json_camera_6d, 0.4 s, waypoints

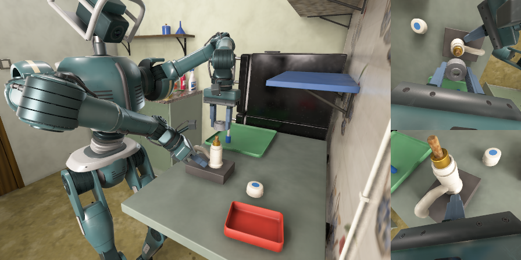R 27 113 704, 71 58 40, 23 34 -91, 0. L 85 -18 695, 1 94 35, -84 -19 51, 43. Base. Camera 1308, 0 -93 -36
{"right": {"position": [0.027, 0.113, 0.704], "rotation": [0.662, -0.741, -0.110, 0.234, 0.344, -0.910], "gripper": 0.000}, "left": {"position": [0.085, -0.018, 0.695], "rotation": [-0.542, 0.300, -0.785, -0.840, -0.188, 0.508], "gripper": 0.043}, "base": [0.000, 0.000, 0.000]}

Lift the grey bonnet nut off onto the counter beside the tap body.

{"right": {"position": [0.026, 0.128, 0.710], "rotation": [0.690, -0.717, -0.100, 0.231, 0.349, -0.908], "gripper": 0.000}, "left": {"position": [0.128, -0.002, 0.768], "rotation": [-0.542, 0.299, -0.785, -0.840, -0.195, 0.506], "gripper": 0.033}, "base": [0.000, 0.000, 0.000]}
